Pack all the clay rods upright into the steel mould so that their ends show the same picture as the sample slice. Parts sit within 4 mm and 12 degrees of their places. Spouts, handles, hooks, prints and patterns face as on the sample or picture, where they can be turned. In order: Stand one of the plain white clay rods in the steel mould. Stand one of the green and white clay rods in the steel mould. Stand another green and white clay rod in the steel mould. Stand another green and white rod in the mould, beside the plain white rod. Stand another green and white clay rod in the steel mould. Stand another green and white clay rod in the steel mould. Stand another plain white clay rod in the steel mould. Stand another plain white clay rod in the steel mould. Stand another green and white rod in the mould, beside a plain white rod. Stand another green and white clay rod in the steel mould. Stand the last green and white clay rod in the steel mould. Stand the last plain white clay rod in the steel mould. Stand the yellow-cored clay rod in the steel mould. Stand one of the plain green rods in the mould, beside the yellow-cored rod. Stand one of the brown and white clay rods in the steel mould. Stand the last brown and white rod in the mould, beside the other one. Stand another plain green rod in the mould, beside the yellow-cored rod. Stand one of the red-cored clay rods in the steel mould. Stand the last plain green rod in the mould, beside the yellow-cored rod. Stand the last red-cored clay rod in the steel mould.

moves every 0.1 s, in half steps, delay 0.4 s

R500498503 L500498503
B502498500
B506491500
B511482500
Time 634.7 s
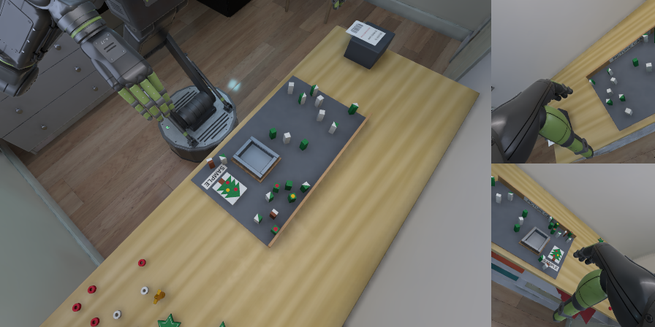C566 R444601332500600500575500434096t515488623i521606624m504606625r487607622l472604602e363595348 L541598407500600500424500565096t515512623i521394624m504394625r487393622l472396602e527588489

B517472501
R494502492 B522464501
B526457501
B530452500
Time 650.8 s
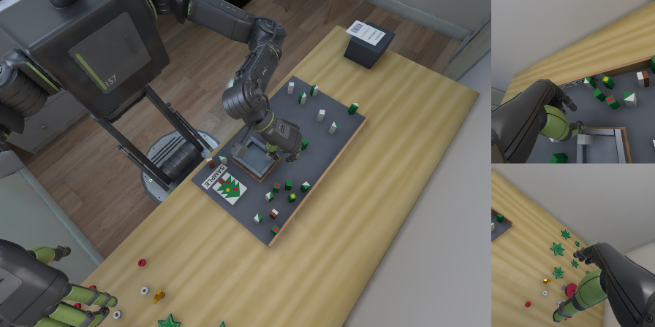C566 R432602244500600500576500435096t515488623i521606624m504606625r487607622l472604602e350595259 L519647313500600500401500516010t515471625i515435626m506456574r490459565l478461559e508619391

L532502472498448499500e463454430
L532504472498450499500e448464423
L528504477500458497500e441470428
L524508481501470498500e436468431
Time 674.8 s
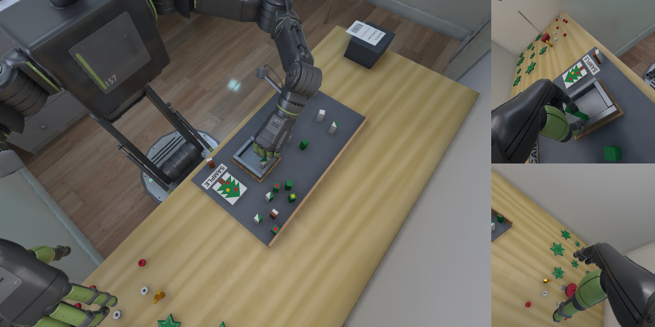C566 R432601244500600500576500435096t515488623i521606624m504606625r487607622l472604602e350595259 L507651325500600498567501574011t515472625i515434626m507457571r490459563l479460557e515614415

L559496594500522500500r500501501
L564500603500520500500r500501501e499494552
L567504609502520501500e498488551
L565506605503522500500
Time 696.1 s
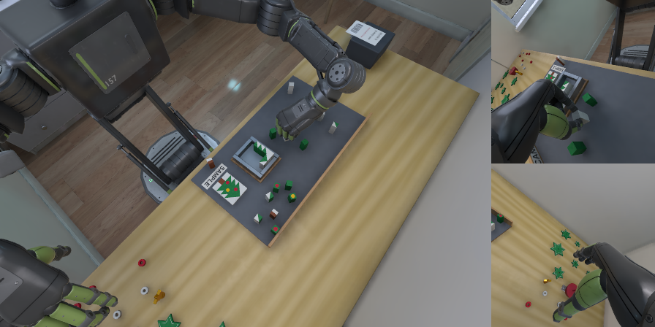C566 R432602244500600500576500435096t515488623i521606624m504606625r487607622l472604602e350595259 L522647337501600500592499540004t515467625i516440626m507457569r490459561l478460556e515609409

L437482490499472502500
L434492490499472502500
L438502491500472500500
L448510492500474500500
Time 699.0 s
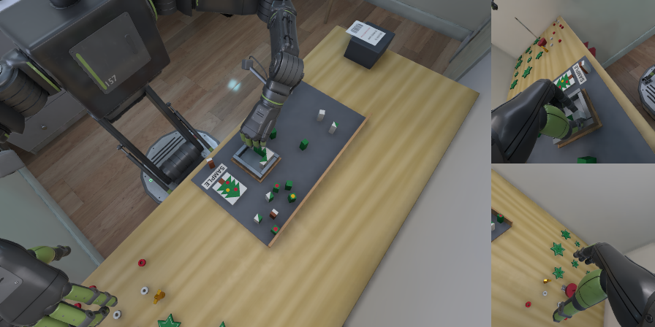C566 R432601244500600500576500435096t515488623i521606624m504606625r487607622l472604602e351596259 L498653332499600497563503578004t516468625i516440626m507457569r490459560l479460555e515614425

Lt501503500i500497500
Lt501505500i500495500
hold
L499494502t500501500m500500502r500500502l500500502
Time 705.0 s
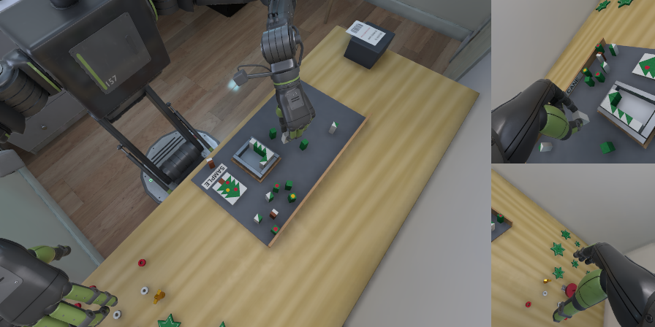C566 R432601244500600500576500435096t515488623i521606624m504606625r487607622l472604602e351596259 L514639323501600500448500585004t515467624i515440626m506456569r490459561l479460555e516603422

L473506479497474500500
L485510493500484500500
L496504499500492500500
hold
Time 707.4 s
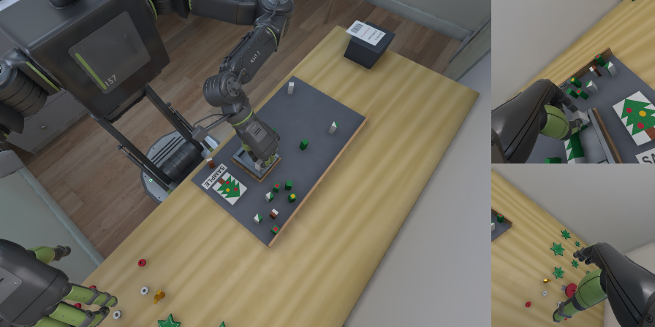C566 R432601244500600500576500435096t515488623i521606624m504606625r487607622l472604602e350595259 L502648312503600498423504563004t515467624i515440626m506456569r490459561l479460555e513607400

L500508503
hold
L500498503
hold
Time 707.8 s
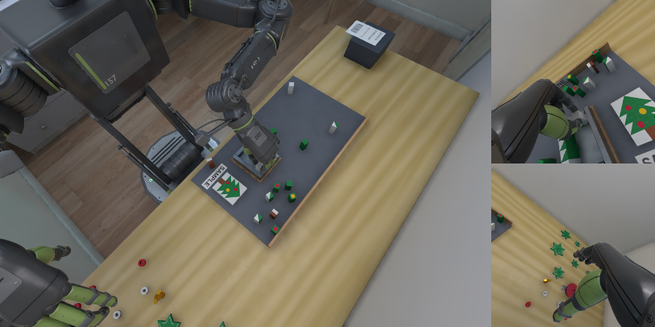C566 R432601244500600500576500435096t515488623i521606624m504606625r487607622l472604602e350595259 L502653312503600498423504563004t515467624i515440626m506456569r490459561l479460555e513609400

Lt500497500
L499500502t500499500i500501500
L499502502t500501500i500499500
L500502503t500503500i499496500
Lt500504500i499496500
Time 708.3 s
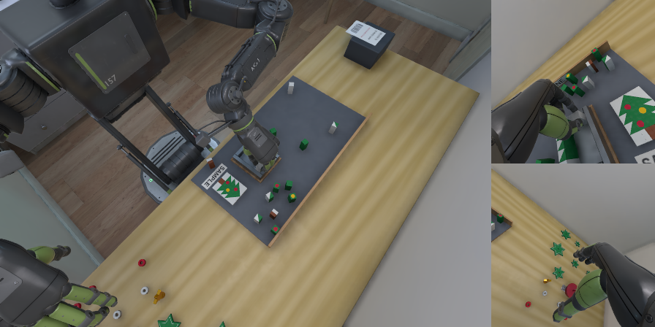C566 R432601244500600500576500435096t515488623i521606624m504606625r487607622l472604602e350595259 L502653312503600498423504563004t515467624i515440626m506456569r490459561l479460555e513610400

L500496503
L500492503t500501500i500498500m500500502r500500502l500500502
L500486503500504500500
L500482500500508500500m500500502r500500502e503484503
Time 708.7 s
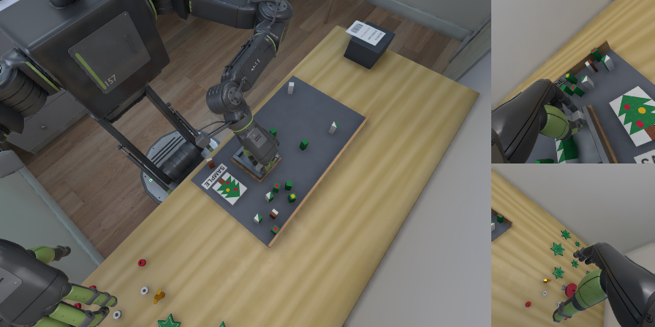C566 R432601244500600500576500435096t515488623i521606624m504606625r487607622l472604602e350595259 L502653312503600498423504563008t515470625i515438626m506456569r490459561l479460555e513610400

L505476488500512500500m500500502r500500502l500500502
L510474474502514501500m500500502r500500502
L513480464502516501500m500500502r500500502
L515492455500518500500l501501501
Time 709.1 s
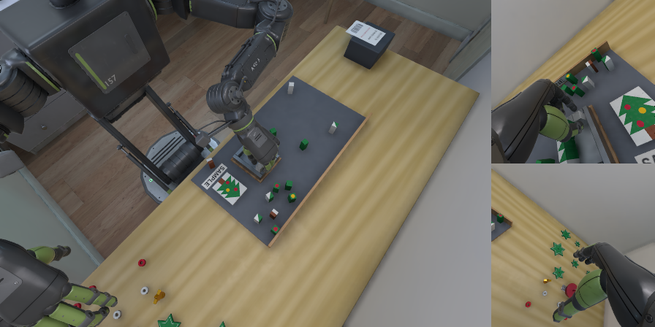C566 R432602244500600500576500435096t515488623i521606624m504606625r487607622l472604602e350595259 L502651312503600498425504566011t515471625i515435626m506456571r490459563l478460557e513608401

L517500453500518500500m500500501
L517504456500518500500
L514508457502518501500
L514510459502516501500m500500501
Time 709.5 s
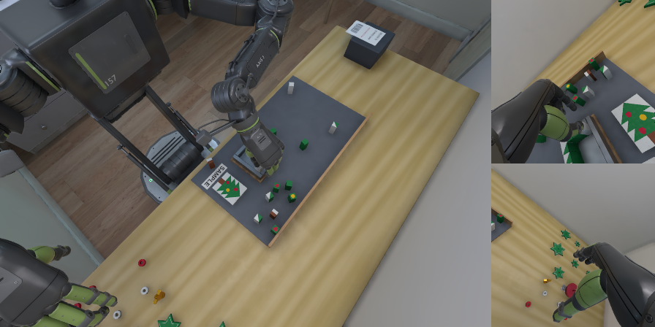C566 R432601244500600500576500435096t515488623i521606624m504606625r487607622l472604602e350595259 L505648305502600499431502573011t515471625i515435626m506456573r490459565l478460559e513606396

L511510472499514502500
L506508487497512500500
hold
L500498503500502500500
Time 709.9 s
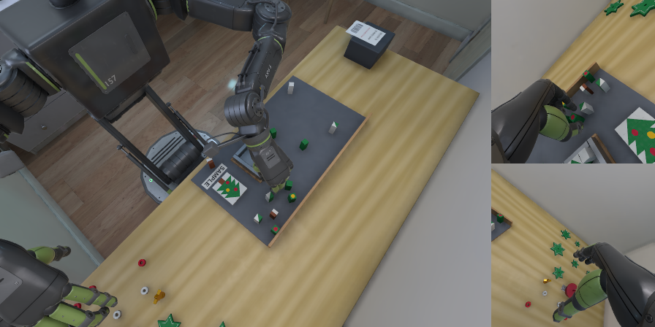C566 R432601244500600500576500435096t515488623i521606624m504606625r487607622l472604602e350595259 L508650294501600500443500582011t515471625i515435626m506456574r490459566l479461559e510607390

hold
hold
L499506502
L498512499
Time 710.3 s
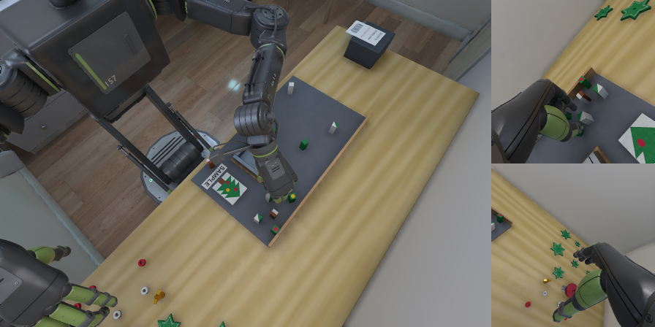C566 R432601244500600500576500435096t515488623i521606624m504606625r487607622l472604602e350595259 L509651292501600500448501585011t515471625i515435626m506456574r490459566l479461559e510608389

L498514499
L499512502
hold
hold
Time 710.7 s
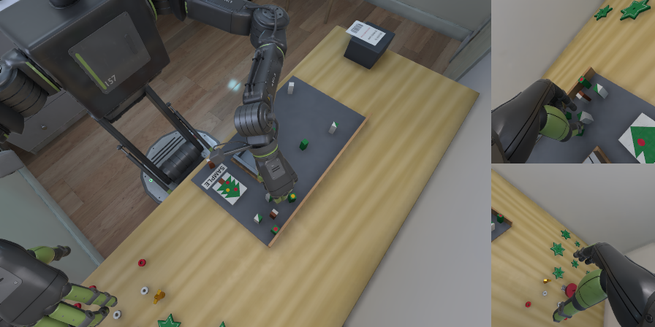C566 R432601244500600500576500435096t515488623i521606624m504606625r487607622l472604602e350595259 L509653291501600500448501585011t515471625i515435626m506456574r490459566l479461559e509608389

hold
L499500504t500494500i500507500
L499504504
L500504503501500498500t500494500i501508500
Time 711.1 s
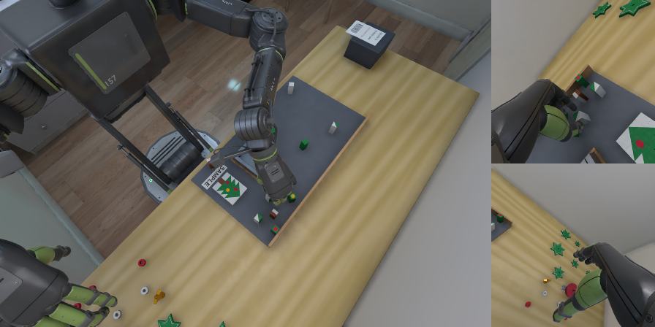C566 R432601244500600500576500435096t515488623i521606624m504606625r487607622l472604602e350595259 L509655291501600500448500585011t515471625i515435626m506456574r490459566l479461559e509609389

Lt501498499i501504499
L500496503t501494498i501507498m500500498r500500499l500500499e500494497
L500492503m500500497r500500497l500500498e502490501
L500486503499496502500m500500497l500500497
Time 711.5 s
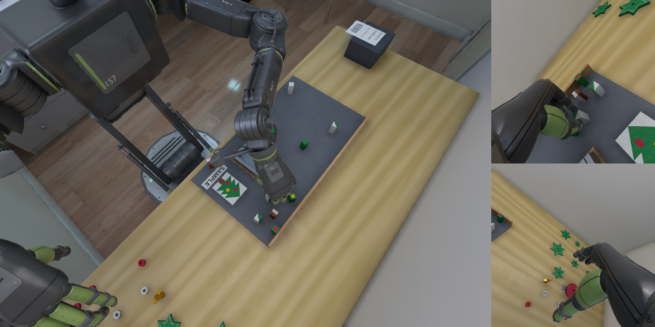C566 R432601244500600500576500435096t515488623i521606624m504606625r487607622l472604602e350595259 L509655291501600500448500585005t515468625i515440627m506456574r490459566l479461559e509610389

L499478504499492502500m500500497r500500497
L499468504498482499500
L499460504498472499500m500500497r500499498l500499498
L498456506500462500500
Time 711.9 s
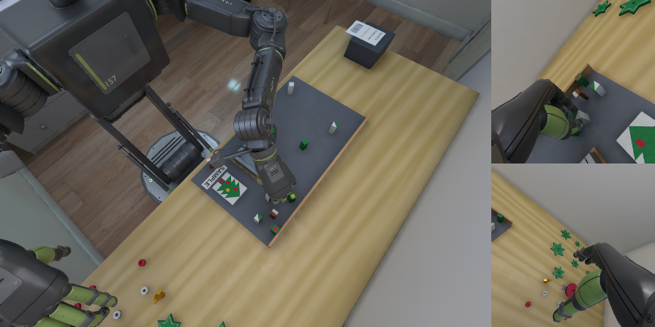C566 R432602244500600500576500435096t515488623i521606624m504606625r487607622l472604602e351595259 L509654291501600500447500585004t515467625i515441626m506456572r490459563l479461557e509608389

L498456509502452501500
L495458512500444500500
L494458516500440500500e480470462
L492462522500438500500
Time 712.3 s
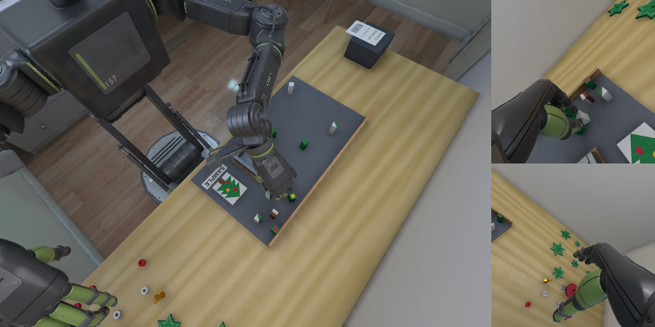C566 R432601244500600500576500435096t515488623i521606624m504606625r487607622l472604602e350595259 L509647292501600500431501573004t515467625i515441626m506456569r490459561l478460555e508605386

L489466528500438500500
Re500502500 L485472532502440501500e479474469
L484478537502440501500e481456476
L484486539500438500500e482450479
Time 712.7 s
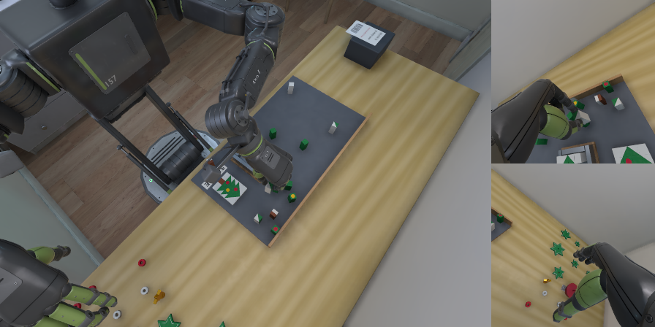C566 R432601244500600500576500435096t515488623i521606624m504606625r487607622l472604602e350595259 L508638295501600500407501536004t515467625i515441626m506456568r490459561l478460555e505599379

L484494539500438500500e479450479
L484500542502438501500e479454482
L484506542502438501500e479460484
L484510539500440500500e481466486
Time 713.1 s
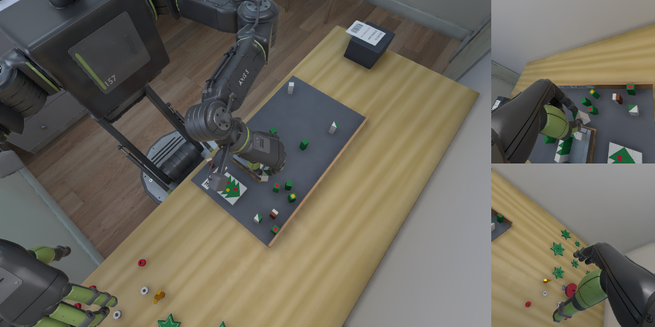C566 R432602244500600500576500435096t515488623i521606624m504606625r487607622l472604602e351595259 L504634302500600500400500492004t515467625i515441626m506456568r490459561l478460555e501591374

L484516537500444500500e482470490
L487520534500454500500e488482492
L489524531500462500500e492492493
L492520522499474502500e497498497
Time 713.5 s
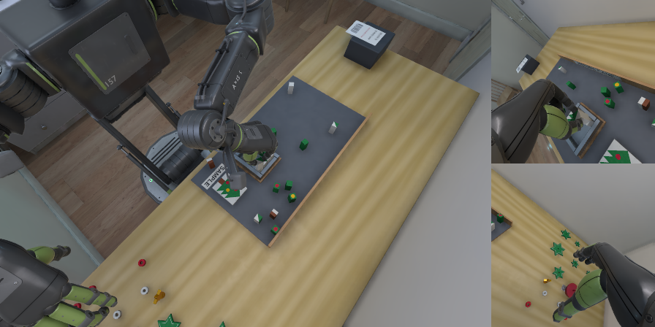C566 R432601244500600500576500435096t515488623i521606624m504606625r487607622l472604602e351596259 L501636310500600500414500448004t515467625i515441626m506456568r490459561l478460555e497582371

L495514512499486502500e497502495
L499506507500494500500e497500497
hold
hold
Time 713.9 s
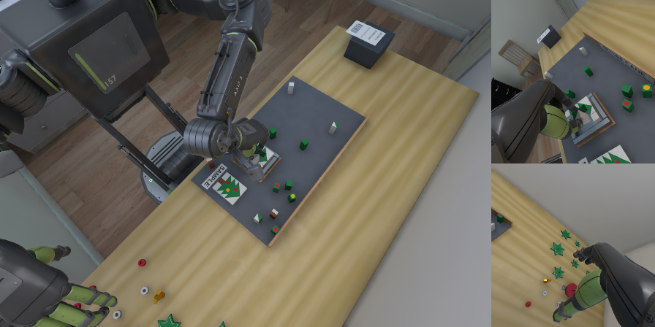C566 R432602244500600500576500435096t515488623i521606624m504606625r487607622l472604602e351596259 L499641316500600500433500426004t515467625i515441626m506456568r490459561l478460555e496579370

hold
L499508502502500501500
L498516499503498500500e488502487
L500524497e486500485
L501526498e491504489
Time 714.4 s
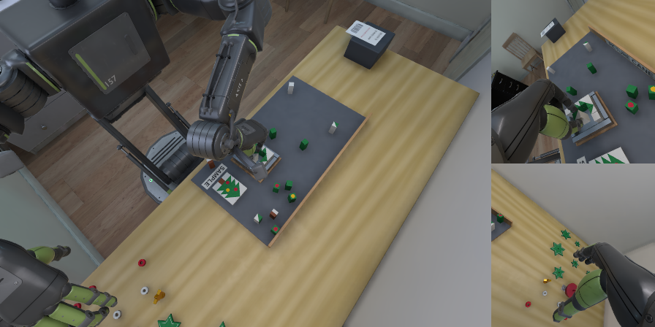C566 R432601244500600500576500435096t515488623i521606624m504606625r487607622l472604602e351596259 L498642316500600500435500424004t515467625i515441626m506456568r490459561l478460555e496579370

L500530500
L500530500
L502524501
L502518501
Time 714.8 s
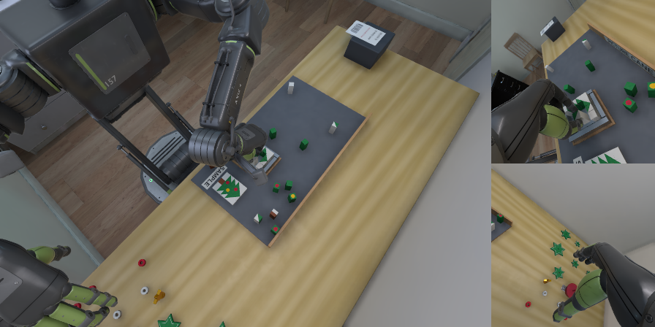C566 R432601244500600500576500435096t515488623i521606624m504606625r487607622l472604602e351596259 L498647315500600501436501424004t515467625i515441626m506456568r490459561l478460555e494580368

hold
L499502502
hold
hold
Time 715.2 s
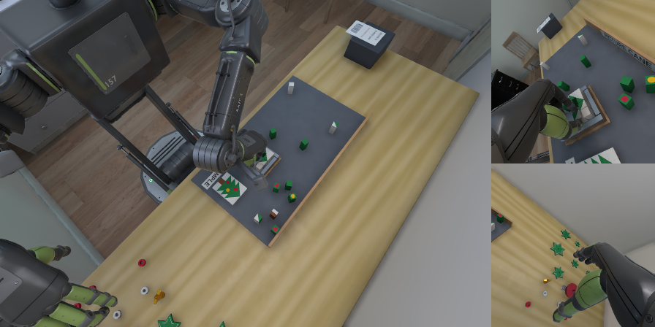C566 R432601244500600500576500435096t515488623i521606624m504606625r487607622l472604602e351596259 L499652315500600501436501424004t515467625i515441626m506456568r490459561l478460555e494583367

L500500503t500496499i501504499
L500502503t500499500i500502500
Lt500501500i500499500
Lt500503500i499497500
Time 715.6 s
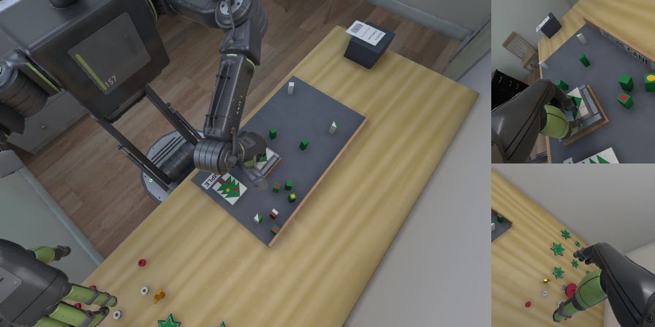C566 R432601244500600500576500435096t515488623i521606624m504606625r487607622l472604602e351596259 L499653315500600501436501424004t515467625i515440626m506456568r490459561l478460555e494584367

Lt500505500i499495500
L500494503t500505500i499494499m500500502r500500502l500500502
L499486504500504500500t500501500i500497499l501501503
L502480504498508499500i500499499m500500502r500500502
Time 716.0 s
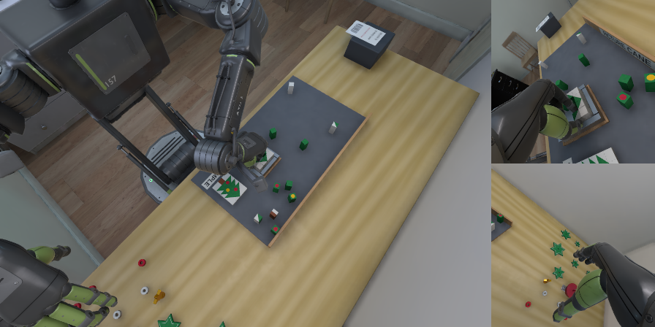C566 R432601244500600500576500435096t515488623i521606624m504606625r487607622l472604602e351596259 L499653315500600501436501424007t515469625i515439626m506456568r490459561l478460555e494584367

L516476512498518499500m500500502r500500502l501501502
L534474522500528500500m500500502r500500502l500500502
L558480534500538500500m500500502r500500502
L578488544500548500500i500501500m500500502e543472572
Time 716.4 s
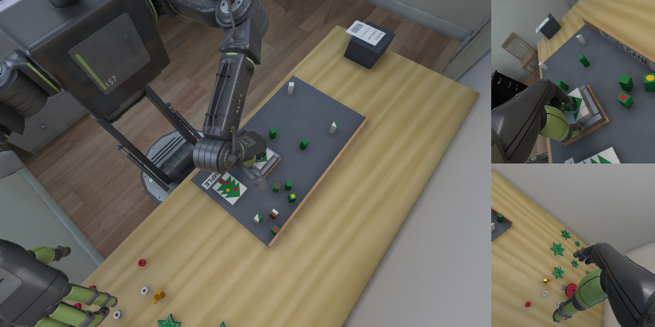C566 R432602244500600501576500435096t515488623i521606624m504606625r487607622l472604602e351596259 L499651315500600501433501425012t515472625i515435625m506456570r490459563l479461557e494582367

L591494550499558502500r500501501e547474589
L597498553499564502500r500501501e548482603
L599500554500566500500m500501501
L599500554500566500500
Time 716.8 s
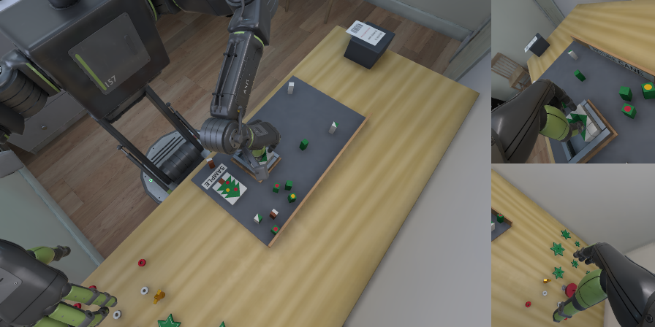C566 R432601244500600501576500435096t515488623i521606624m504606625r487607622l472604602e351596259 L511648321501600501415501447011t515472625i515435625m507456573r490459565l479461559e501577379

L599504554500566500500
L599506551498566499500e519516609
L593508549498562499500e511518597
L584506547498556499500e507526580
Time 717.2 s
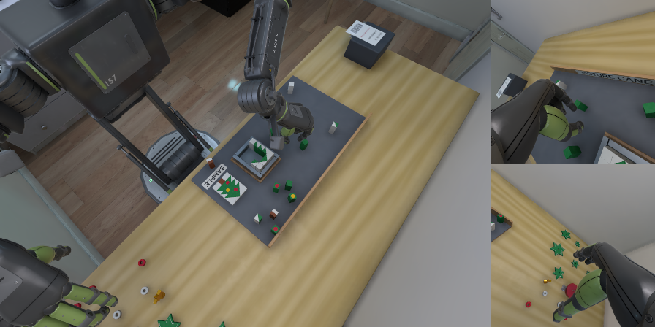C566 R432601244500600500576500435096t515488623i521606624m504606625r487607622l472604602e351595259 L532648332500600501400500492010t515472625i515435625m507457574r490460566l479461559e511575403

L569508539500548500500e503522558
L553508528500538500500
L534506516498526499500
L518504510498516499500
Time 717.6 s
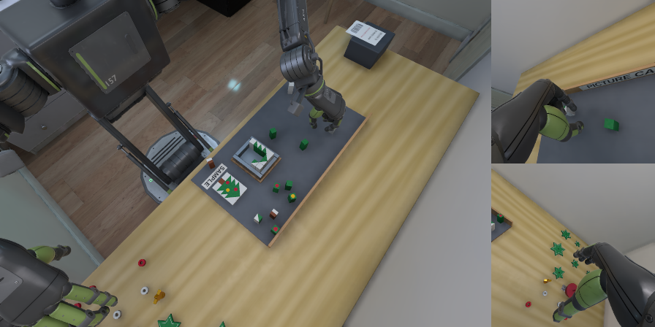C566 R432601244500600500576500435096t515488623i521606624m504606625r487607622l472604602e350595259 L552649342501600500407500538010t515472625i515435625m507457574r490460566l479461559e514579425

hold
L500498503
hold
hold
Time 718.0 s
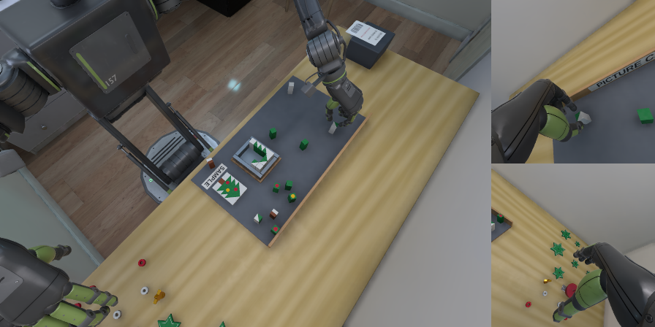C566 R432601244500600500576500435096t515488623i521606624m504606625r487607622l472604602e351596259 L561652346500600500418500557010t515472625i515435625m507457574r490460566l479461559e514583430

hold
hold
L497498500
L496498499
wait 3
L499506502500498500500
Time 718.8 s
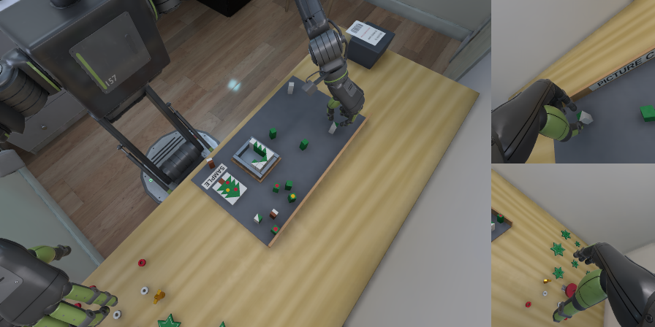C566 R432601244500600500576500435096t515488623i521606624m504606625r487607622l472604602e351596259 L561652346501600500418501557010t515472625i515435625m507457574r490460566l479461559e514583430

L500512500502496501500
L500512500
L500510500
hold
hold
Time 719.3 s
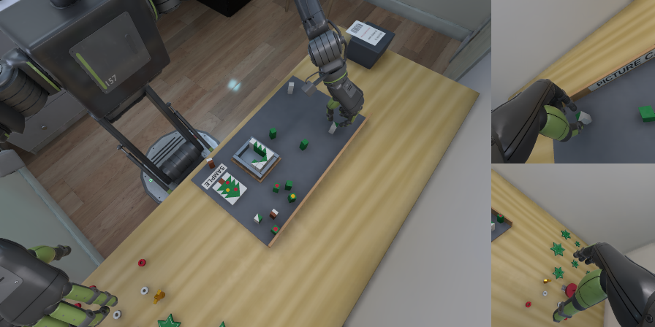C566 R432601244500600500576500435096t515488623i521606624m504606625r487607622l472604602e351596259 L561653346500600500417500556010t515472625i515435625m507457574r490460566l479461559e515583429

hold
hold
hold
hold
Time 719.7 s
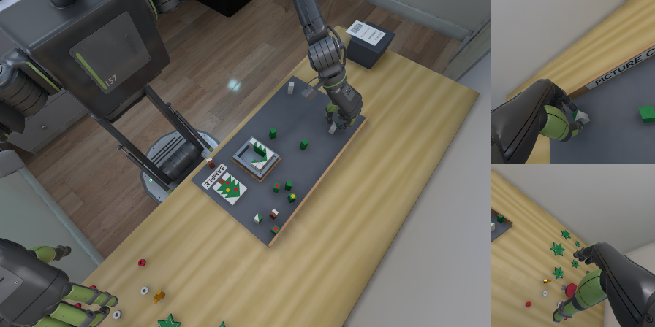C566 R432601244500600500576500435096t515488623i521606624m504606625r487607622l472604602e351596259 L561655346500600501417500556010t515472625i515435625m507457574r490460566l479461559e515584429

L500498503
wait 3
L499500502t500493499i500505500
L497502500
Lt500494500i500505500
Lt501500500i500502500
L499496502t501497499i501505499m500500498r500500498l500500499
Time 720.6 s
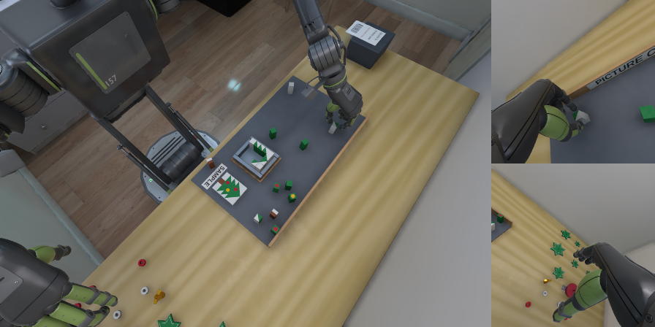C566 R432601244500600500576500435096t515488623i521606624m504606625r487607622l472604602e351596259 L561655346500600501417500556010t515471625i515436625m507457574r490460566l479461559e515584429

L499492502m500500497r500500497l500500497
L499486502498496499500t500494498i501506498m500500497r500500497
L496480502498492499500t500494499m500500497r500500497l501499498
L484470497500482500500r500499498l501499498
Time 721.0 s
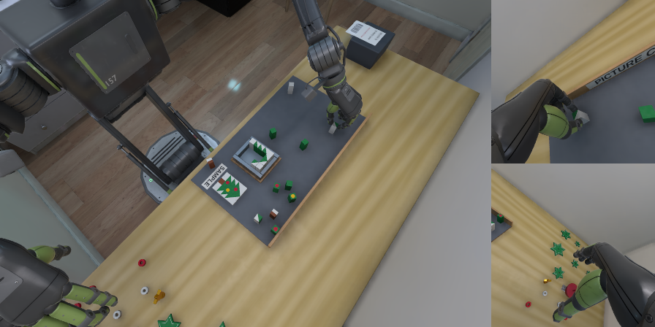C566 R432601244500600500576500435096t515488623i521606624m504606625r487607622l472604602e351596259 L561655346500600501417500556005t515468625i515439626m507457574r490460566l479461559e515584429

L469460489500472500500m500500498
L446456477501462498500e493460462
L423462470502452501500
L404468461502442501500
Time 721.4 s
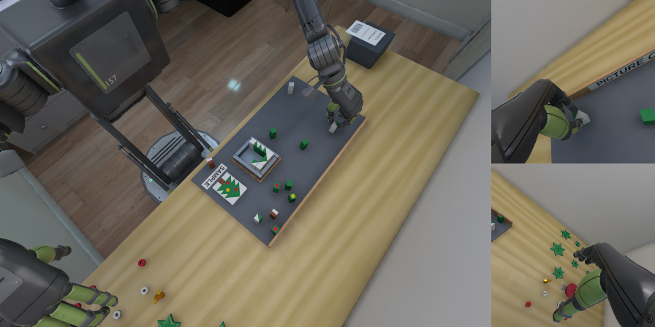C566 R432601244500600500576500435096t515488623i521606624m504606625r487607622l472604602e351596259 L561652346500600500414500552004t515467624i516440625m507457570r490460562l479460556e515582429

L391472455502436501500
L385476453502436501500e474466387
L385482453502436501500e465472382
L385486453500434500500e461490381
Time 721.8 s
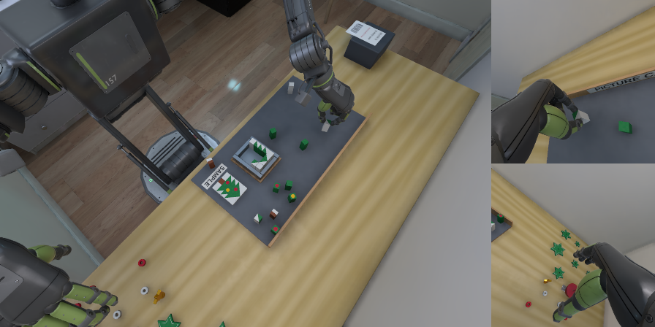C566 R432601244500600500576500435096t515488623i521606624m504606625r487607622l472604602e351596259 L545643339500600500401500517004t515467625i516440625m507457569r490459561l479460555e513574418

L385492455502436501500e455502384
L395496459500438503500e452508397
L407500464500442503500e453514411
L426504473499452502500
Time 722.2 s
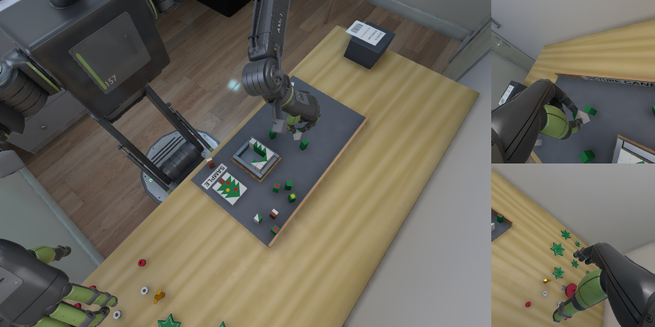C566 R432601244500600500576500435096t515488623i521606624m504606625r487607622l472604602e351596259 L523640330500600500403500475004t515467625i516440625m507457569r490459561l479460555e506569394

L445506481499462502500
L467510490499474502500
L484508497500484500500
L493504502
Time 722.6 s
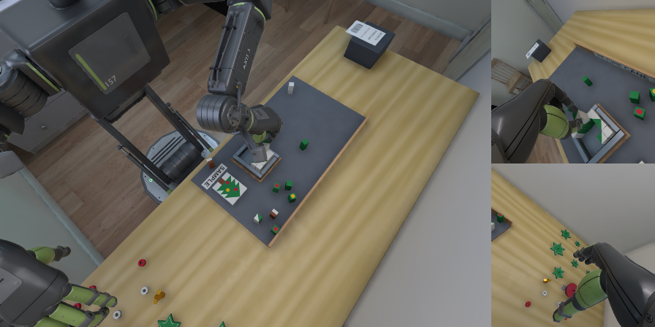C566 R431602244500600501576500435096t515488623i521606624m504606625r487607622l472604602e351596259 L500639320500600499426500433004t515467625i516440625m507457569r490459561l479460555e497571376

hold
hold
hold
L500500503496498502500
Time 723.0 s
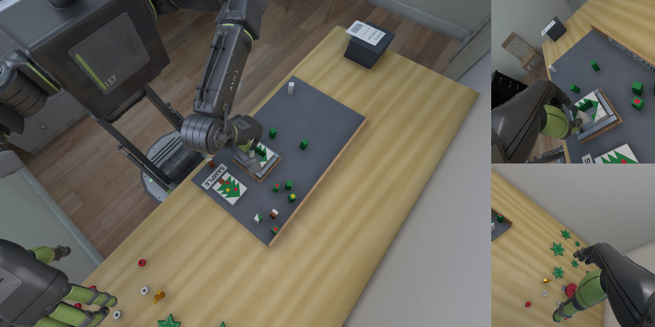C566 R432601244500600500576500435096t515488623i521606624m504606625r487607622l472604602e351596259 L495641319500600499436500423004t515467625i516440625m507457569r490459561l479460555e494574371

L500502503492496501500
L500508503
L500516503
L500524500
L500528500
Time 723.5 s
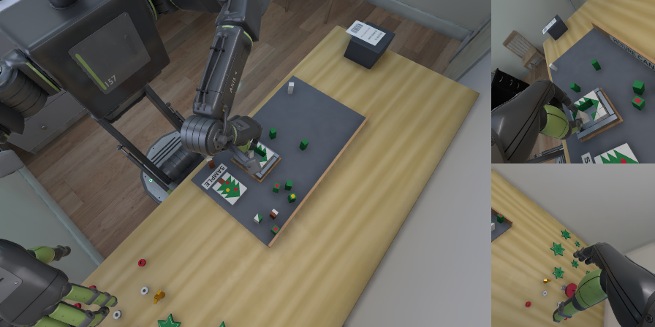C566 R432601244500600500576500435096t515488623i521606624m504606625r487607622l472604602e351596259 L495642319499600498437498423004t515467625i516440625m507457569r490459561l479460555e495574372

L503530500
L503530500t502494498i501504499r500500499
L500524500
L500516500
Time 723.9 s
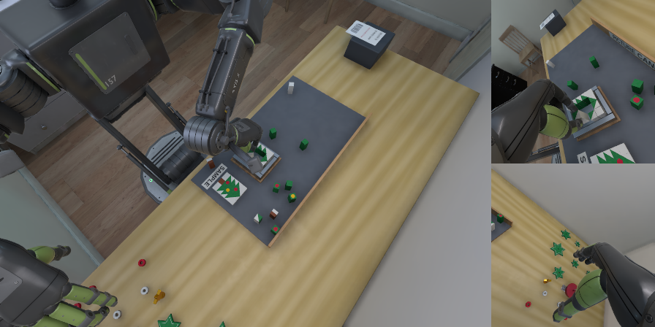C566 R432601244500600500576500435096t515488623i521606624m504606625r487607622l472604602e351596259 L495647318499600496437496422004t515467625i516440625m507457569r490459561l479460555e495577371

L500508503
hold
hold
hold
